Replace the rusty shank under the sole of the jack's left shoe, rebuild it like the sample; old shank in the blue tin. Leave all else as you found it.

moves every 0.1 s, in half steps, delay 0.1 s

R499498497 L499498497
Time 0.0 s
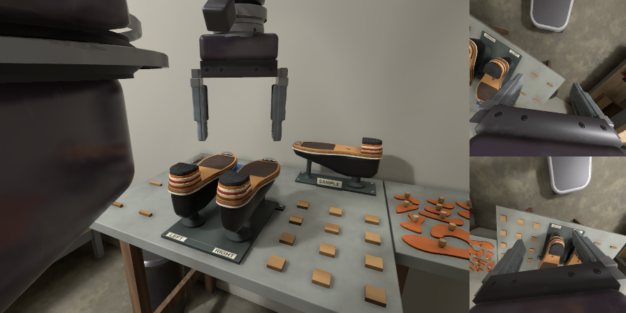C518 R498524338500600500400500504094e485405309 L420520367500600500400500504094e399413324

B501501497
B504503490
B508506480
B512510470
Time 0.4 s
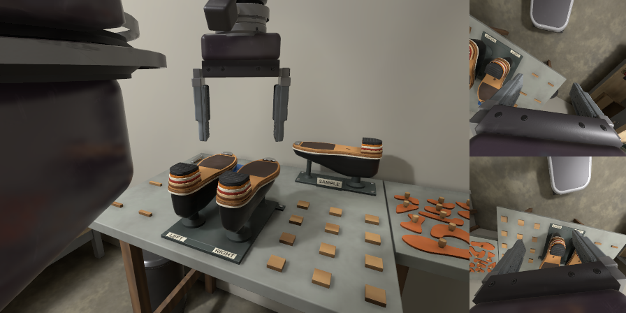C518 R499523337500600500400500506094e485405309 L421520368500600500400500506094e399413325

B516513461
B520515452
B524517444
B527520436
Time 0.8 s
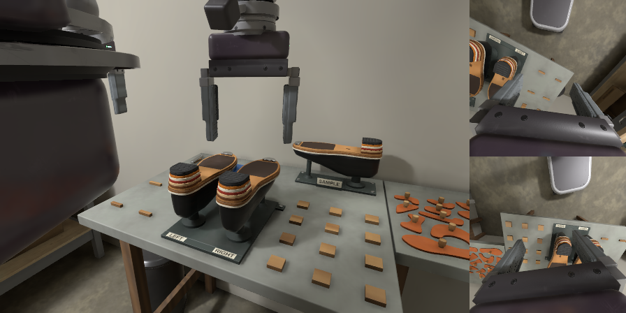C518 R502523335500600500402500518094e485405308 L429520375500600500402500519094e401413334

B529521430
B531522425
B533523422
B534525419
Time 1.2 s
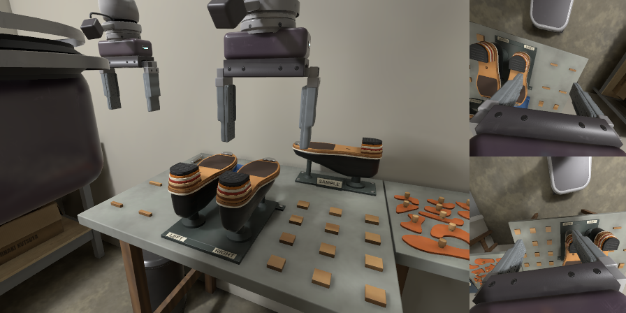C518 R507523330500600500408500539094e485405308 L444520385500600500408500539094e408413350

B535525418
B535524418
B534524419
B533523422
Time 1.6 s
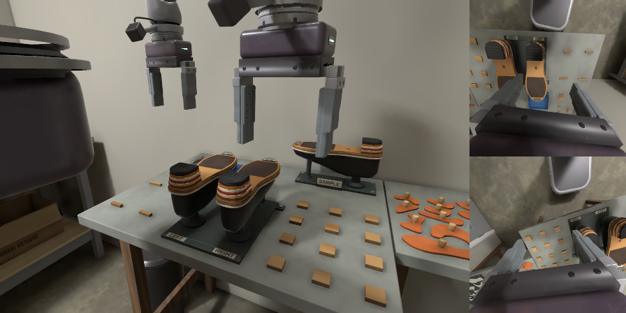C518 R511523324500600500420500560094e485405308 L463520393500600500420500560094e420413367

B531522426
B529521431
B526519437
B523517444
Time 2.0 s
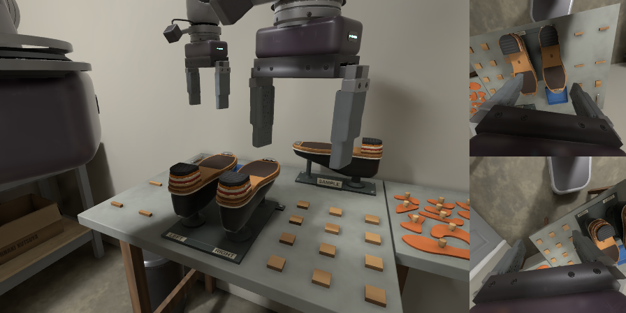C518 R514524318500600500434500575094e484405307 L482520395500600500435500576094e434413380

B519515453
B515512462
B512509471
B508506481
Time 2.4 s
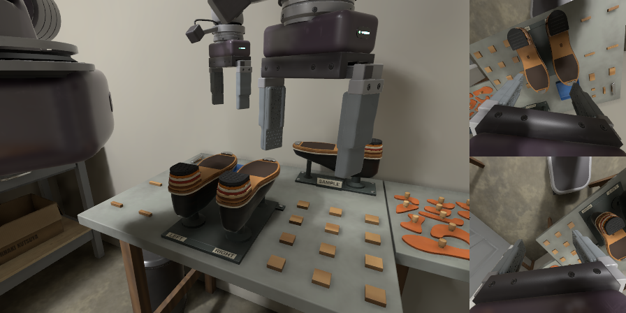C518 R515523314500600500446500584094e484405307 L494520394500600500446500584094e446412387

B504503491
hold
hold
hold
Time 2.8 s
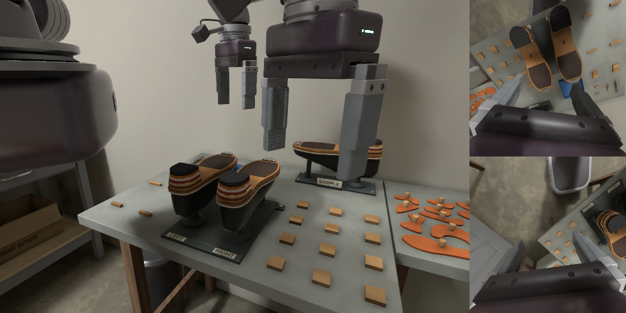C518 R515524313500600500447500585094e484405307 L495520394500600500447500585094e448412387

hold
hold
R490500512500498500478 L498502508500504500460
R478502522500494500500 L494506513500512500460
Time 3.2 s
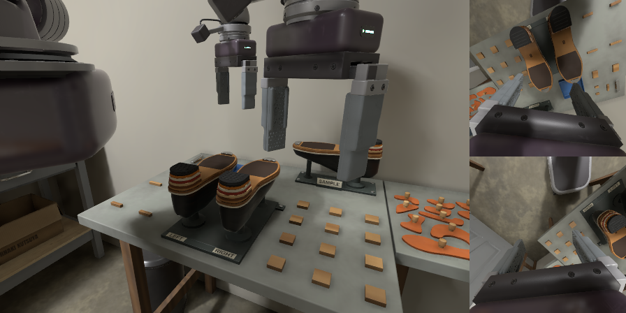C518 R515524313500600500447500585091e484405307 L495520394500600500448500585093e448413387

R461506544500488500500 L491514522500520500460
R449508563500484500500 L490520532500528500478
R440510576500482500500 L491524541500534500500
R435512580500480500500 L491526543501536498500
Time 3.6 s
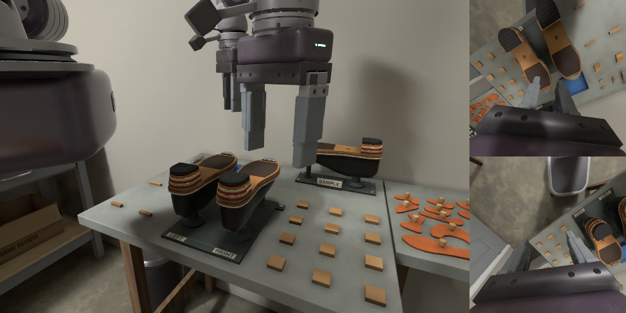C518 R506526326500600499438501579072e481405315 L494524401500600500466500594032e450415391

R432514581502480501500 L491526543501538498500
R432514581502480501500 L491526541500538500500
R432512581502480501500 L491526541500536500500
R432512583504480501500 L491526541500536500500
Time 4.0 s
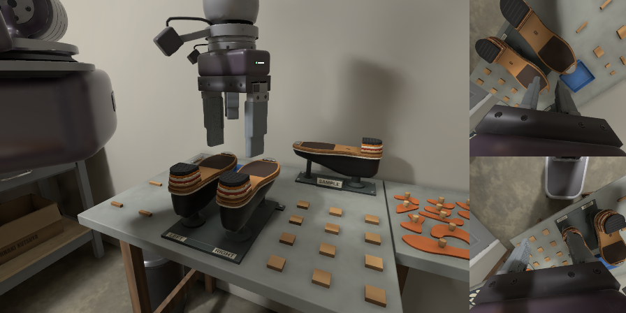C518 R494529341501600498429502570072e477406324 L493529409500600499490501599032e451418396

R432514583503480503500 L491526541503536499500
R434514584501480503500 L491526541503536499500
R434514582501478503500 L491526541500536500500
R434512582503478503500 L491524541500538500500
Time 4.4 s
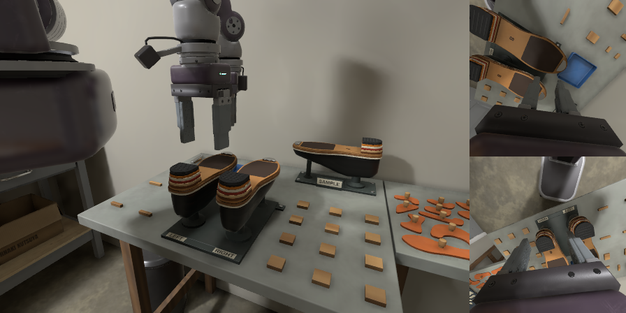C518 R481532359501600498419502559072e470409336 L492535418500600500516500599032e453422402

R437512579504480501500 L492524539501536498500
R442512570502484501500 L491522535503532499500
R457508551501488503500 L494516525502524501500
R471504533501492503500 L496508513500516500500
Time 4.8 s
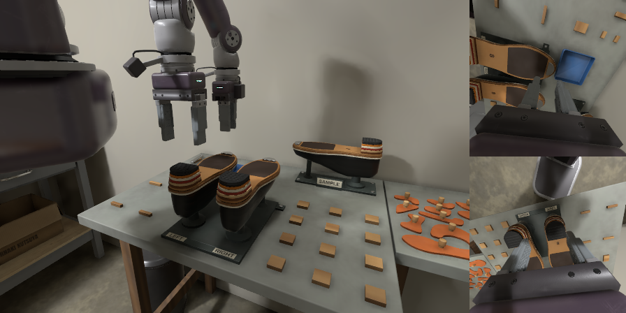C518 R469534376501600499412501547072e462414346 L490541426500600500540500591032e454426408

R487502515 L499504504
R495500503502498501500
hold
hold
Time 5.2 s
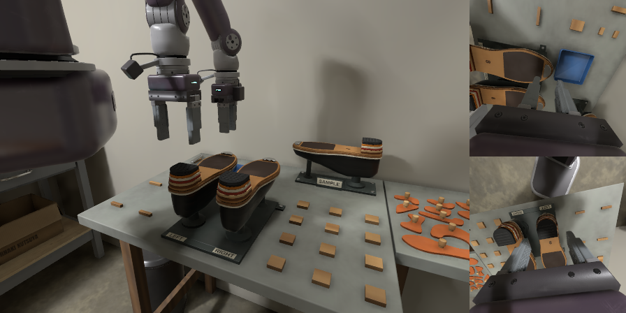C518 R467535379500600500411500545072e460416349 L490542428500600499545501589032e455428409

hold
hold
L499496497
R499498497
hold
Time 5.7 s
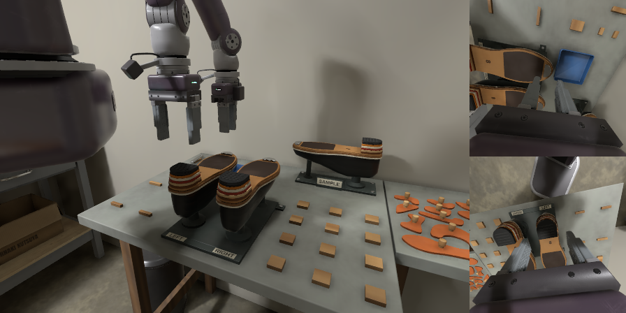C518 R467535379500600500411500545072e460416349 L490542428500600499545501589032e455428409

hold
R499498497 L499498497
hold
R499502497 L499502497
R499516497e502518501 L499516497e501518498
R501534498e502534501 L499534497e501536498
R501546498e501546503 L499544497e503544499
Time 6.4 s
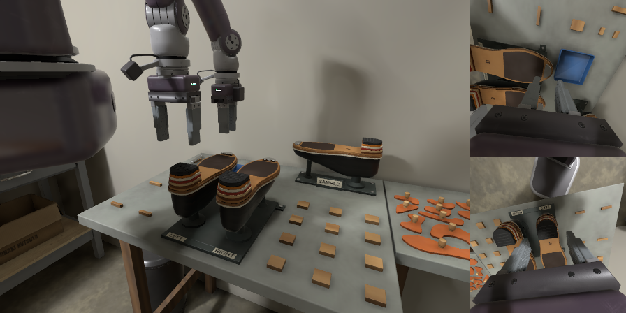C518 R467536379500600500411500545072e460417349 L490543428500600499545500589032e455429409

R499546497e501544504 L499544497e504544501
R499538497e502540501 L499538497e502540501
R499522497e500528494 L499524497e497530497
hold
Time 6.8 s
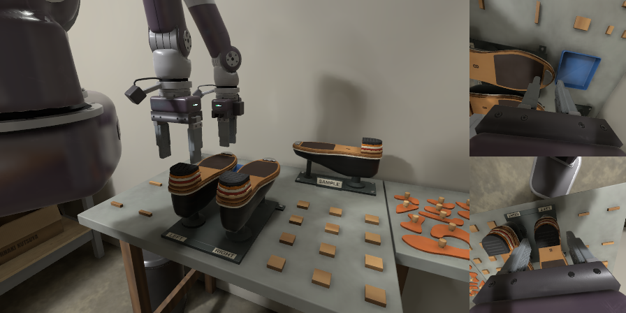C518 R467547379500600500411500545072e460427349 L490554428500600499545501589032e455440409

L499498497
hold
hold
hold
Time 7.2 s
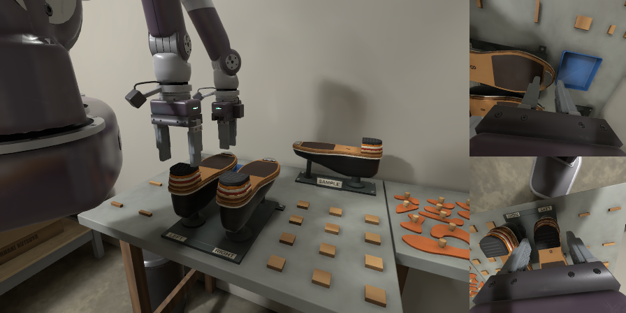C518 R467547379500600500411500545072e460428349 L490554427500600499545500589032e455440409

R501510498 L498510499502500501500
R503518499 L496522499
R504520501 L498526499
R504518501 L498524499502502501500
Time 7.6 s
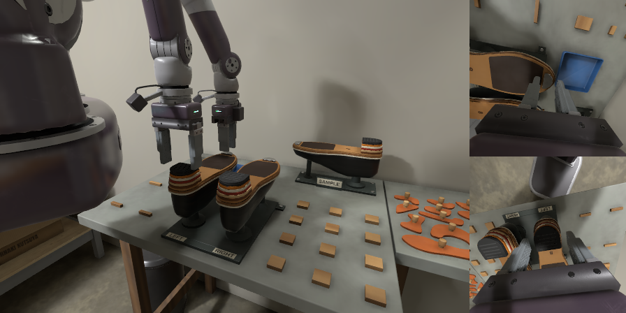C518 R467549379500600500411500545072e460429350 L490556428500600500545500589032e456442410

R502512501 L497514497
L499504497
hold
R499498497502500501460 L499502497500500500468
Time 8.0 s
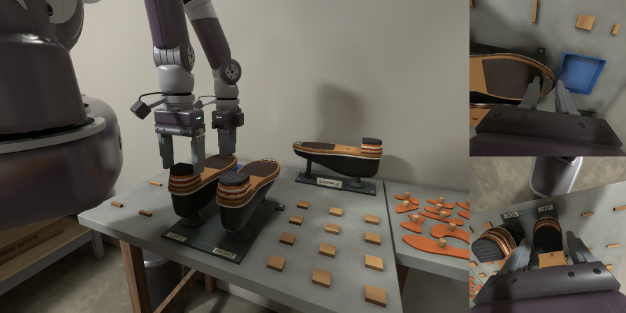C518 R468552379500600500411500545072e461431352 L490560428499600501545500589032e457444410

R501500498502500501460
R501500498500500500460
R501500498500498500490
R499500497500498500490
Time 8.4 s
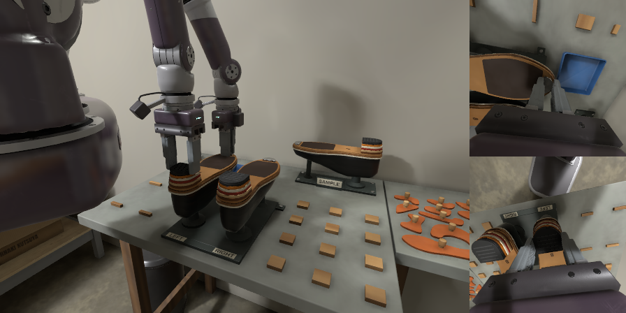C518 R468552379500600500411500545052e461431352 L490559428499600501545500589018e457444410

R499500497500500500490
hold
hold
hold
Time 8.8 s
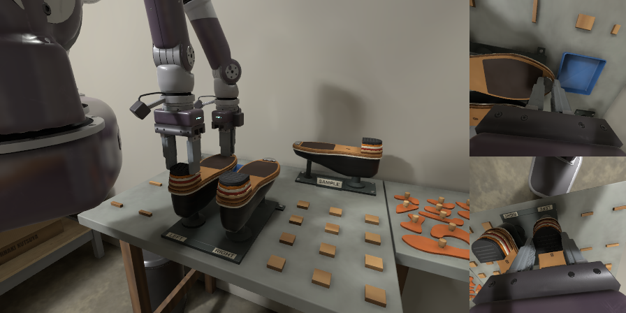C518 R468552379500600501411500545052e461431352 L490559428499600500545500589018e457444410

hold
R499494497 L501496498
R499488497 L501488498
R499482497 L500480500
R499474497 L500472500
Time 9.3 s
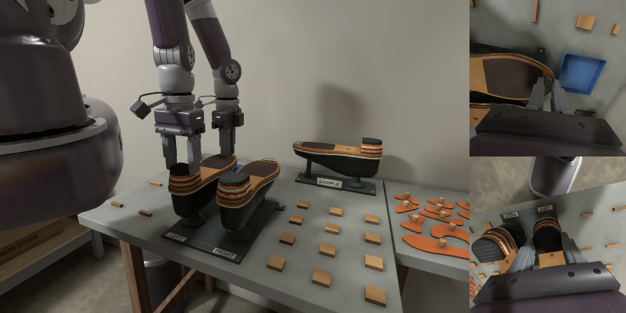C518 R468552379499600500411500545052e461431352 L490559428499600500545500589018e457444410

R499470497 L499468497
R505466497 L496468501
R528458486 L481466526
R551456470 L462468553
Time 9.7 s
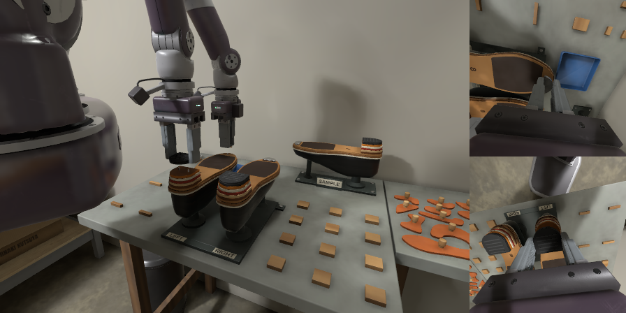C518 R469544379500600501411500545052e461427348 L489552429500600501546500589018e454439409

R572472458 L447482574
R585490449 L437500585
R591500445 L437518587
R593502445 L440534584
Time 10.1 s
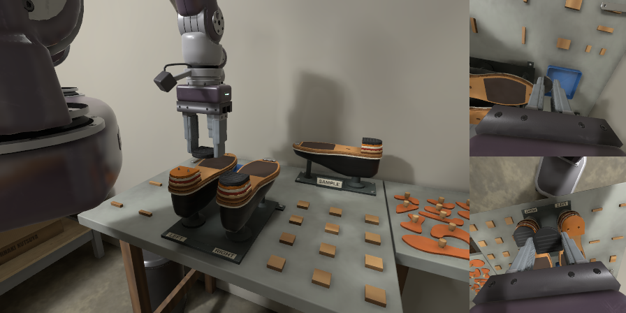C518 R487540368499600501411499545052e471422338 L477551447500600500545500589018e445438420

R593502445 L448558572
R593504445 L458578554
R591514445 L473596533
R586526447 L486604517503500499500
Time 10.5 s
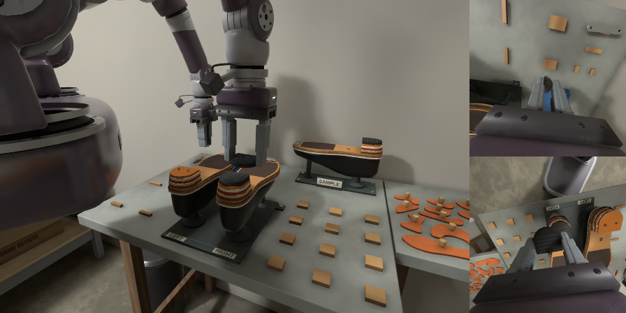C518 R504540358499600501411499545052e479423333 L469564459499600500545501589018e444446429

R568554457 L494606505
R548580469 L498596499
R524596483 L499572497
R507602492 L499546496
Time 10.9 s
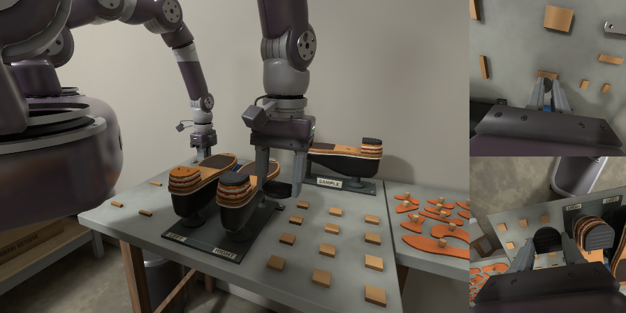C518 R517554350499600500411499545052e492431333 L468585461499600500545500589018e447464436

R499604496 L499520496
R497604495
R497602497 L499504497
R499594497
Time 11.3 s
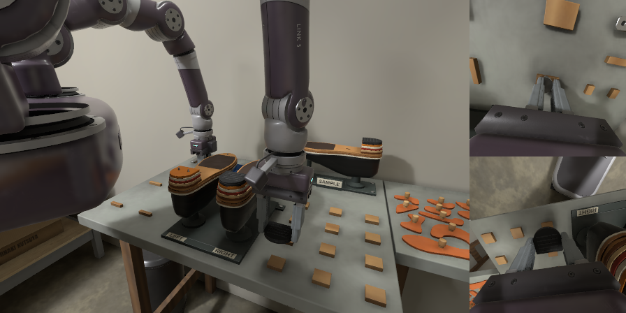C518 R517576350499600500411499545052e503449339 L468589461500600501545499589018e448469437

R499570497
R497544497
R498520499
hold
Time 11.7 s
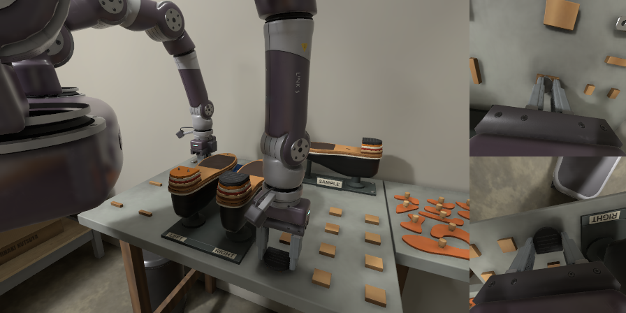C518 R517588350500600500411499545052e507463343 L468589461500600500545500589018e448469437

hold
R498508499498500499512 L499504497500500500510
hold
hold
